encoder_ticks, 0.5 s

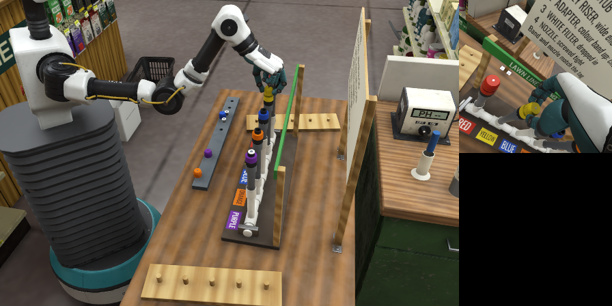R joints 81 32 68 1 -109 11, 564 -540 294, 0 0 -100, 78 -62 0, 19, tips 14 29 124, 24 63 125, 7 64 125, -10 43 56, -22 42 51. Torso joints 267. Base. Camera 31 -1376 906, 33 68 -65, 89 -46 -3
2973,2407,2826,2061,809,2175,19,14,29,124,24,63,125,7,64,125,-10,43,56,-22,42,51,267,0,0,2048

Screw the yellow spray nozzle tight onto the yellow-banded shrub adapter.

2969,2425,2853,2091,780,2157,26,14,25,124,24,66,125,7,67,125,-10,43,56,-21,42,51,267,0,0,2048
